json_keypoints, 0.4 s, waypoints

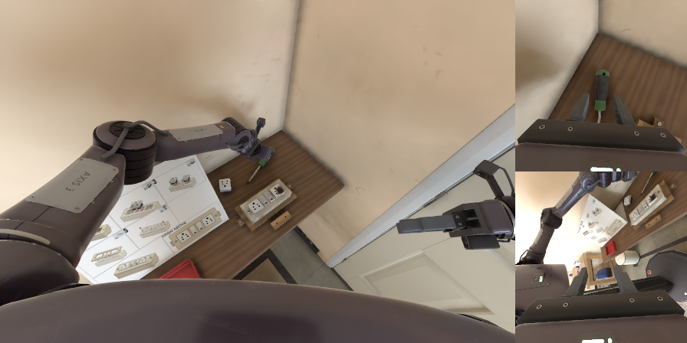R 286 -263 371, -2 90 -43, 25 -41 -88, 50. L 670 22 76, 47 -24 -85, -46 -89 -1, 44. Base. Head 4 57. Camera 126 2 775, 55 4 -84, 7 -100 0
{"right": {"points": [288.0, -371.0, 423.1, 277.3, -248.3, 401.9, 294.8, -277.1, 340.8]}, "left": {"points": [613.6, 50.7, 177.8, 655.5, -6.5, 75.8, 685.3, 50.4, 76.4]}, "base": [0.0, 0.0, 0.000], "head": [0.070, 0.987]}

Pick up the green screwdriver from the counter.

{"right": {"points": [288.0, -370.7, 423.6, 277.4, -248.1, 402.0, 294.8, -277.2, 340.9]}, "left": {"points": [613.7, 50.1, 171.0, 655.8, -6.9, 69.0, 685.5, 50.0, 69.6]}}
